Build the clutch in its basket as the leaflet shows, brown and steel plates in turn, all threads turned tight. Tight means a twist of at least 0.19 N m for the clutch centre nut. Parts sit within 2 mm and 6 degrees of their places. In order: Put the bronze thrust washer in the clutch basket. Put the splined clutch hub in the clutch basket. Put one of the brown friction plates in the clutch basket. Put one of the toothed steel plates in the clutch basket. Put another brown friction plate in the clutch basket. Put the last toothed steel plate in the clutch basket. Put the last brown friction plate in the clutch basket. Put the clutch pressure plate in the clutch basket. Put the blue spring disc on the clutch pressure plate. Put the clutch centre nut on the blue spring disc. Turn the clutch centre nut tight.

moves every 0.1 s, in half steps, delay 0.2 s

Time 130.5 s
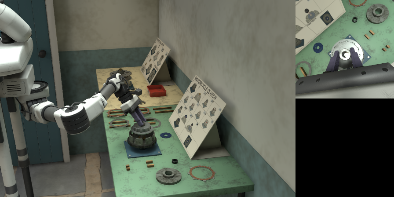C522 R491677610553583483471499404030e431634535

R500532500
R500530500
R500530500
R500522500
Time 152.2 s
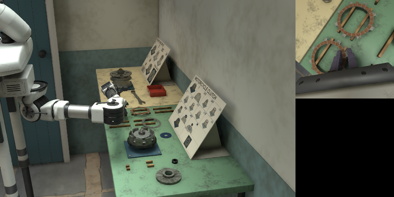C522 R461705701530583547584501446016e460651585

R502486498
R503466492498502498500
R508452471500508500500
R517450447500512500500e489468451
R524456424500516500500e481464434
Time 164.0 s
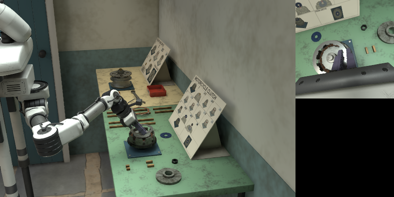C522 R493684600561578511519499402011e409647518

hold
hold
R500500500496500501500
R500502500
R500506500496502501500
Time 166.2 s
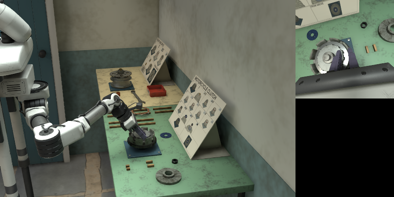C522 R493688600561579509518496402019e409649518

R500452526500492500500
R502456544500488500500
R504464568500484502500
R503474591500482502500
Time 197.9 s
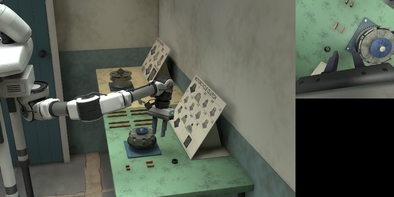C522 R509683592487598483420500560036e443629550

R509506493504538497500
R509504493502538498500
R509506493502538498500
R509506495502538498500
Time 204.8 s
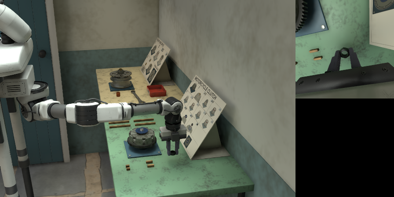C522 R524700581500600500596500527025e441633546

R493490507500462500500
R491490507500462500500e491490495
R491490505500462500500
R491490507500462500500
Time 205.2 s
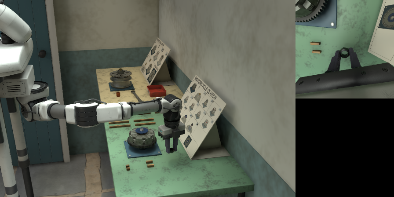C522 R522698583500600500585500553025e440633545

R491492507500462500500
R491490507500462500500
R491490509500462500500
R491492509500462500500e496492499
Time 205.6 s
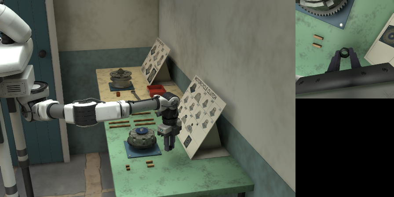C522 R520696584500600500566500575025e439632544

R491492507500462500500e493490497
R491490507500462500500e495496497
R489490508500462500500
R489492508498462500500
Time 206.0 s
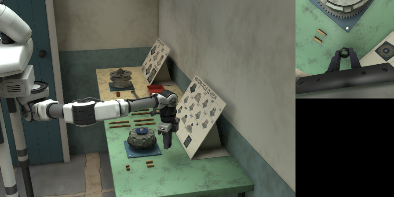C522 R518694586500600500541500591025e439631543

R491492507498462500500
R491492509500462500500
R491492509500462500500
R489492508500462500500e495496497
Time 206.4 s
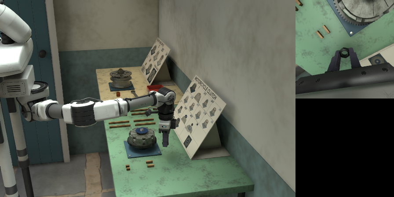C522 R516692588500600500513500599025e438631543

R489494508500462500500e495494497
R489492510500462500500e495496497
R489492510500462500500e500502498
R491492509500462500500e498498498
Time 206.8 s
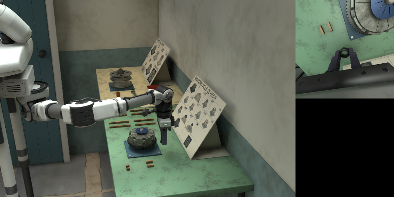C522 R514690589500600500484500599025e437631542

R491494507500462500500
R489494508500462500500
R489494508500462500500
R489492510500462500500
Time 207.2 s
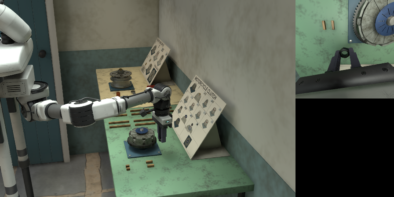C522 R512688591500600500456500590025e437631541

R491492509500462500500
R491494507500462500500e498498498
R489494508500462500500e498496498
R489492510500462500500e498498498
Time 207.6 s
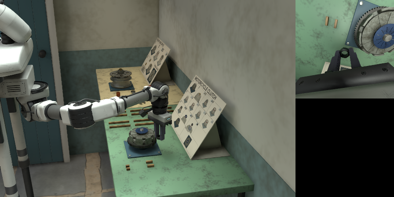C522 R510687593500600500432500573025e436632541

R489492510500462500500e500498500
R489494510500462500500
R489494510500462500500
R491494507498462500500
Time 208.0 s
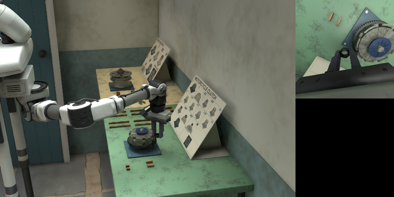C522 R507685595500600500414500550025e436631540

R491492507498462500500
R489492510500462500500e498498498
R489494510500462500500e498498498
R489494508500462500500e498498498
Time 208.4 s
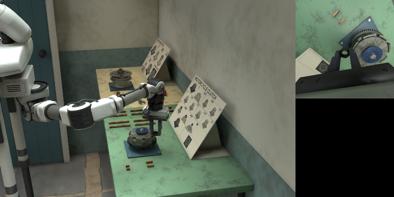C522 R505684597500600500403500523025e436632540

R489494510500462500500e498500498
R489494510500462500500e500500500
R489494510500462500500
R489494508500462500500
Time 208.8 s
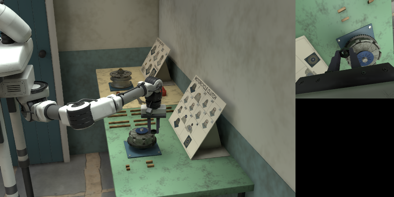C522 R503682599500600500400500494025e435632540

R489494508500462500500
R489494510500462500500
R489494510500464500500e500500500
R489496510500464500500e500494502
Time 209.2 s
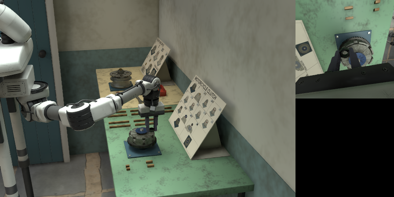C522 R500681601500600500406500465025e435633539

R489494510500462500500
R489494508500462500500
R489496508500462500500
R489496510500462500500
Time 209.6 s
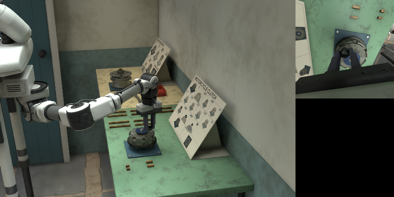C522 R498680603500600500420500440025e435633539

R489496510500462500500e500500500
R489496510500462500500e500500500
R489496510500462500500e500500500
R489496510500462500500
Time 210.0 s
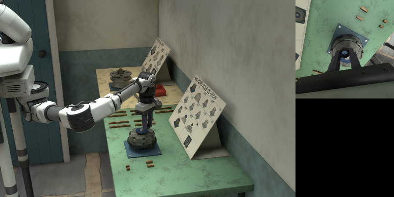C522 R496679605500600500440500420025e435634539

R489496510500462500500
R489496510500462500500
R489498510500462500500
R487502510500462500500e502502502
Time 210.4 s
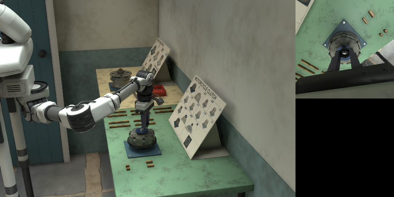C522 R493678607500600500466500406025e436635539

R487504510500464500500e500500500
R489504510500468500500
R491512507500476500500
R493518505500484500500
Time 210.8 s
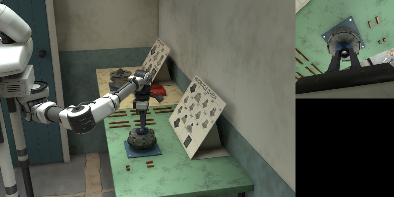C522 R491678609500600500494500400025e436636539

R496512503
hold
hold
R500504500498500500500
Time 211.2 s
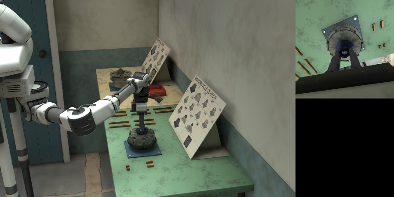C522 R489681610500600500507500400025e436638539

R502508500
R502510500
R500510500
R500510500
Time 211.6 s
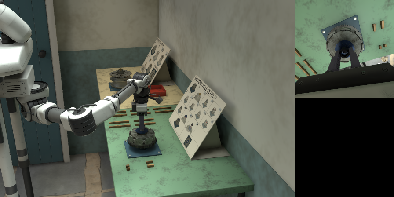C522 R489682610500600499507499400025e437638539

R500510500
hold
hold
R500504500500534500500e498496498
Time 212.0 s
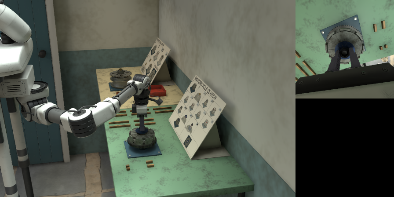C522 R489684610500600499507499400025e437639539

R500504500500570500500
R500504500500592500500e496486499
R500502500500600500500
R502500500500604500500e496480501
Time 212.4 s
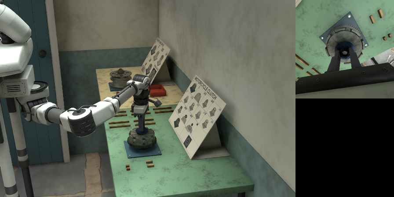C522 R489684610500600499474499404025e436639539

R502500500500606500500
R502500500500606500500e494478499
R502500500500606500500
R502500500500606498500e496478503
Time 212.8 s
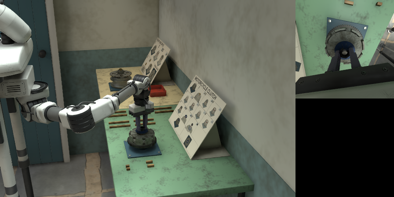C522 R489684610499600499413499451025e436635539

R502500500500606498500
R502500500500606498500e494478501
R502500500500606498500e495472505
R502500500500606498500
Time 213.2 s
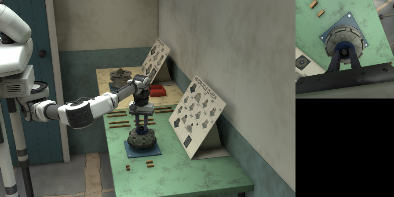C522 R489684610499600499404499528025e435631539

R502500500500604498500e492472503
R502500500500604498500
R502500502500606498500e493470507
R502500502500606498500e496488503
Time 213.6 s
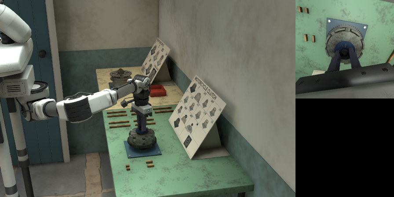C522 R489684610499600500452500588025e433625540

R502500500500606498500e500500500
R502500500500606498500
R502500502500604498500e502500502
R502500502500604498500e504506501
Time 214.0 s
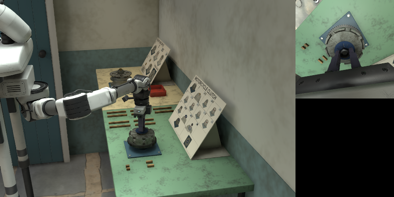C522 R489684610499600500530500595025e433623540

R502500502500606500500
R502500502500606500500e500498502
R502500500498604498500e502504500
R502500502500596500500
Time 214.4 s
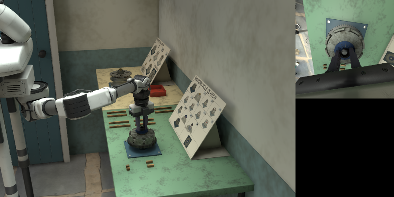C522 R489684610499600500589500545025e432622540

R502500502500580500500
R502500502500548500500
hold
hold
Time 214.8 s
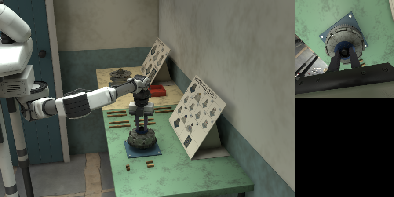C522 R489684610500600500598500482025e432622540

hold
R502500502500500500510
hold
hold
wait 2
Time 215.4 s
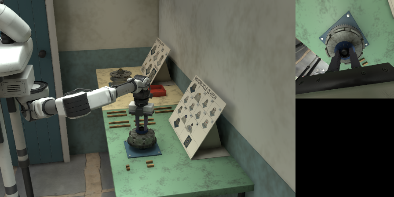C522 R489684610499600500598500478025e432621540

hold
R498500498500480500500e498498500
R500500498500444500500
R500500500500416500500
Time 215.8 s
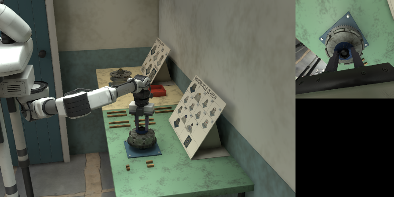C522 R489684611500600500598500480035e433621541

R500500502500400500500e508524497
R500500500498392500500
R500500500500390500500e508524499
R500500500500390500500
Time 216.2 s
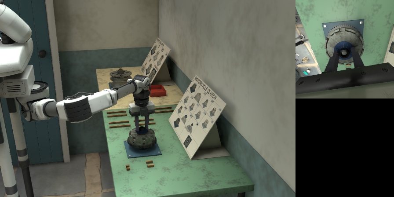C522 R489684610500600500590500544035e433625540

R500500498500390500500e503522495
R500500500500390500500
R500500500500390500500e504520497
R500500500500390500500
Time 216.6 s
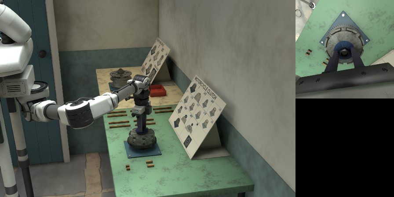C522 R489684610500600500528500596035e434631539

R500500500498390500500e504518499
R500500500498390500500
R500500500500390500500e504514501
R500500500500390500500
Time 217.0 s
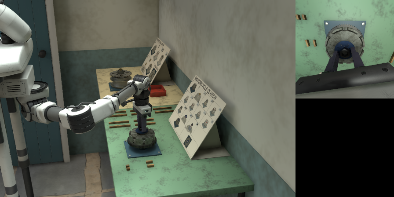C522 R489684610500600499448500585035e436635539

R500500500500390500500e504516501
R500500500500388500500
R500500500500388500500e502512500
R500500500500390500500e502504502
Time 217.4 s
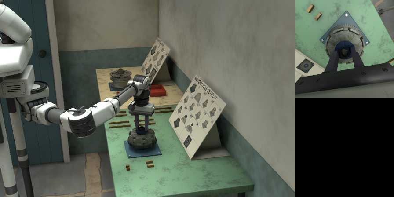C522 R489684610500600500402500519035e436639539

R500500500498390500500e496480499
R500500500500390500500e496482499
R500500500500390500500
R500500500500390500500e502514500
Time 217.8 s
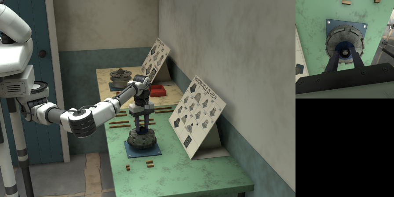C522 R489684610500600499420499440035e437639539

R500500500500390500500
R500498500500396500500e500500500
R500500500500404500500e496474501
R500500500500430500500
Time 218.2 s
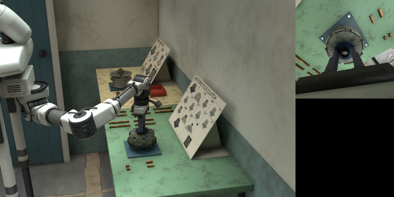C522 R489684610500600500490500400035e437641539

R500500500500468500500
hold
hold
R498500500500502500477
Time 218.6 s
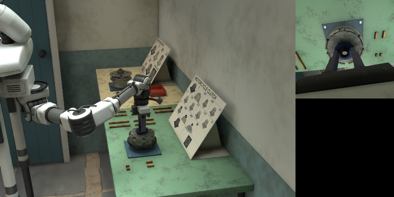C522 R489684610500600499531500405035e436639539

hold
R500500500500500500500
hold
hold
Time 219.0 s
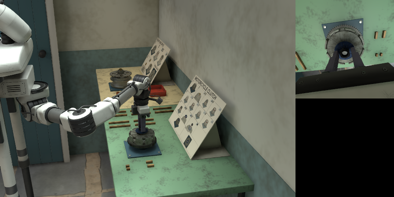C522 R489684610500600499530500405035e436639539

hold
R500500500500520500500
R500500500500554500500e498488500
R500500500500582500500
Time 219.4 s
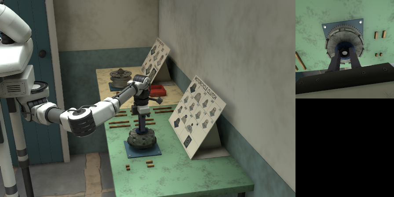C522 R489684610500600499529500404025e436639539

R500500500500600500500e496480501
R500500500500608500500
R500500500500610500500e494478499
R500500500500610500500
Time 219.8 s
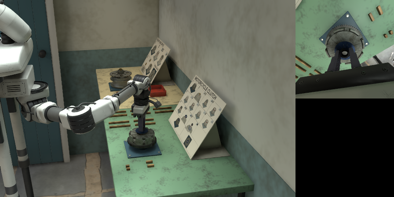C522 R489684610499600500465499406025e436636539

R500500500500610498500e494478501
R500500502500610498500
R500500502500610500500e494474503
R502500502500610500500
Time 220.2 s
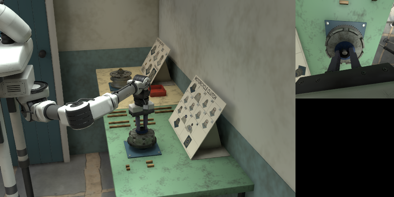C522 R489684610499600500407499462025e435631539

R502500502500612498500e495472505
R502500502500612498500
R502500502500610500500e493470507
R502500502500610498500e497482505
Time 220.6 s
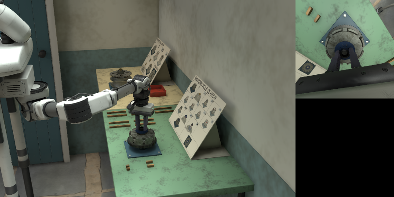C522 R489684610499600500410500544025e433626540

R502500502500610498500e502502502
R502500502500610500500
R502500502500610498500
R502500502500610498500e502504500
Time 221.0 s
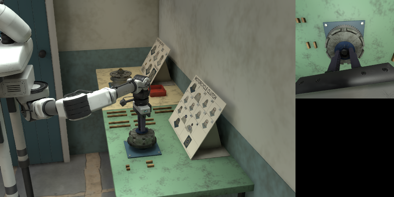C522 R489684610499600500472500596025e433623540

R502500502500610500500
R502500502500610500500
R502500500500610498500e500502500
R502500500500610500500
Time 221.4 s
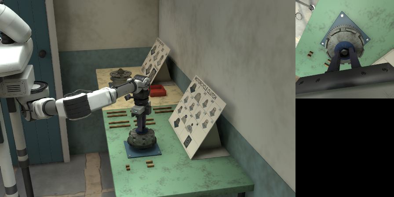C522 R489684610499600500552500585025e433623540

R502500500500610500500e500498502
R502500500500606498500e502504500
R502500500500596500500
R502500500500568500500
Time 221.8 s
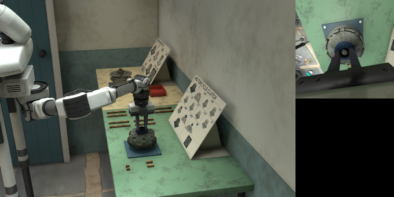C522 R489684610500600500598500520025e432622540

R502500500500532500500
hold
hold
R502500500500500500510
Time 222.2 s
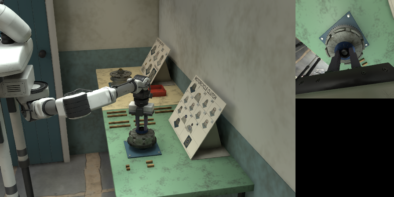C522 R489684610499600500598501479025e432622540

hold
hold
hold
R498500500500492500500
R498500500500462500500
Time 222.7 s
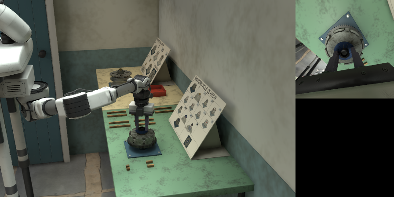C522 R490684610500600500598500478035e432622540

R500500500500430500500e504516497
R500500500498408500500
R500500500498396500500e505522495
R500500500500390500500
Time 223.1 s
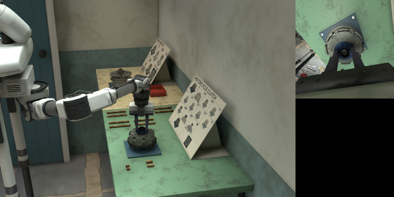C522 R489684610499600500600501506035e433624540

R500500500500388500500e503524493
R500502500500390500500
R500500500500390500500e504520497
R500500498500390500500
